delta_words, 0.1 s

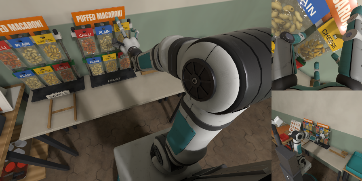R -63 373 670, -33 6 94, 94 0 33, 102, tips 0 -59 147, 111 -36 131, 35 48 146, -35 47 146, -113 -37 129. Base. Camera 680, 0 79 61, 100 0 0

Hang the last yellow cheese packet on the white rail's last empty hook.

R right 0 open 1t500499500i502499498m500500500r500500500l500500500 B500500500
